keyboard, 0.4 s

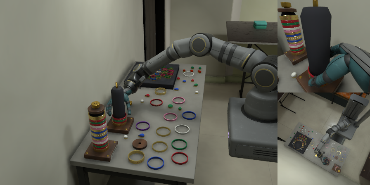R -105 644 1015, 4 67 -74, -99 -10 -14, 68, tips 14 -1 105, 18 80 106, 3 80 105. Base. Camera 709, -2 48 88, 100 4 0

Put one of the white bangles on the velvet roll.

> d41 r6 w50 e1 x1
